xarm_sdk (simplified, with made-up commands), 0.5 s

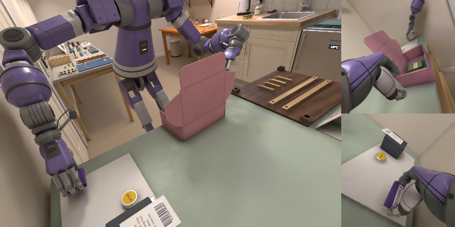R 422 -558 837, 0 0 -100, 99 -16 0, 69, tips 16 7 124, 21 90 125, 4 91 125, -13 91 121. L 460 136 922, 9 -33 -94, -25 91 -34, 46, tips 15 -16 124, 21 -77 125, 4 -77 125, -13 -78 121. Base. Camera 906 -501 1261, -68 48 -56, 64 75 -14
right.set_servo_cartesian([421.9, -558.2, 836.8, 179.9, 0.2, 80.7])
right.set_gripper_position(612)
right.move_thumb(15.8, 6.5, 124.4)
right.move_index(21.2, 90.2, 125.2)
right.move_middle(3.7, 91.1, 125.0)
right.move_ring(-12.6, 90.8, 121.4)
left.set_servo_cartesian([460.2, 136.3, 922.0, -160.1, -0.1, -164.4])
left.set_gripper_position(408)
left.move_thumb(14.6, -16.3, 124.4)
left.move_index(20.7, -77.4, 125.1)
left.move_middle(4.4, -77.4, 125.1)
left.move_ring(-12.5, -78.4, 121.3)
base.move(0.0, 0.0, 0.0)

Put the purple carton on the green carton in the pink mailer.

right.set_servo_cartesian([420.1, -489.0, 902.4, 180.1, -0.1, 91.8])
right.set_gripper_position(481)
right.move_thumb(16.8, 40.6, 118.8)
right.move_index(20.2, 69.5, 124.2)
right.move_middle(3.8, 84.4, 124.8)
right.move_ring(-12.0, 85.6, 121.5)
left.set_servo_cartesian([460.0, 136.6, 921.8, -160.1, -0.1, -164.4])
left.set_gripper_position(406)
left.move_thumb(14.7, -17.2, 124.8)
left.move_middle(4.4, -77.5, 125.1)
